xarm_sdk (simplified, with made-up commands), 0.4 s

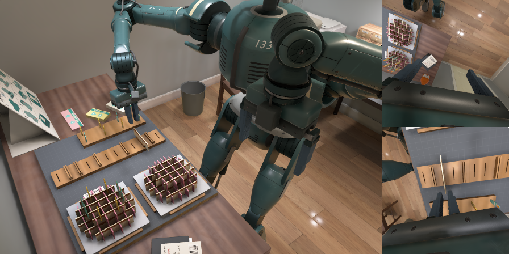R 344 -269 110, 1 8 -100, 100 -6 1, 12. L 395 284 383, 0 0 -100, 0 100 0, 110. Base. Camera 778 477 771, -53 -56 -64, -73 69 0
right.set_servo_cartesian([344.1, -268.5, 109.8, 179.7, -4.9, 86.5])
right.set_gripper_position(97)
left.set_servo_cartesian([394.9, 283.5, 382.6, -179.9, 0.0, -179.9])
left.set_gripper_position(850)
base.move(0.0, 0.0, 0.0)

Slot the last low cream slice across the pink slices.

right.set_servo_cartesian([340.9, -278.6, 64.3, 180.1, -4.6, 81.1])
left.set_servo_cartesian([395.0, 283.6, 382.5, -180.0, 0.0, -179.9])
base.move(-0.1, 0.0, 0.0)
